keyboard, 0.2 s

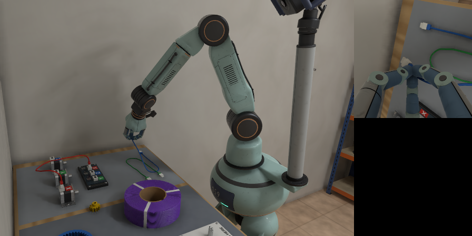R -176 436 1111, -25 83 49, 20 54 -82, 0, tips 0 -8 147, 6 2 147, -6 2 147. Base. Camera 552, 2 29 96, 100 -6 0

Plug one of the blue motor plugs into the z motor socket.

> d4 r28 s17 k4 e7 j2 z2 thumb 0 -3 2 index 3 2 3 middle -4 2 3
